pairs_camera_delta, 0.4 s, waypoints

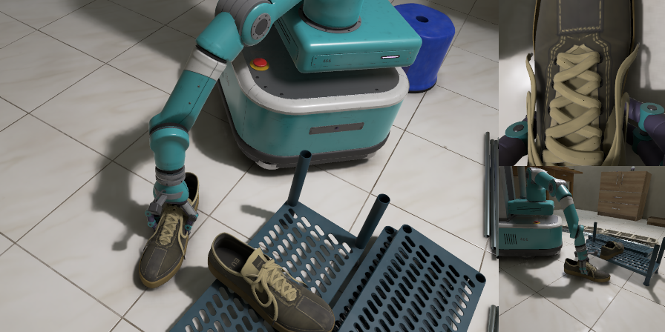R -169 134 995, -6 86 51, -98 -15 15, 51, tips 0 -34 122, 10 32 123, -10 29 123. Camera 881, 10 -67 -73

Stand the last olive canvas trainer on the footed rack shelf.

position x=+5 y=-34 z=-38 rotation rx=-0.1 ry=-0.1 rz=+0.0 grip=-21 thumb thumb_x=+0 thumb_y=+26 thumb_z=-7 index index_x=+0 index_y=-22 index_z=-4 middle middle_x=+0 middle_y=-22 middle_z=-6
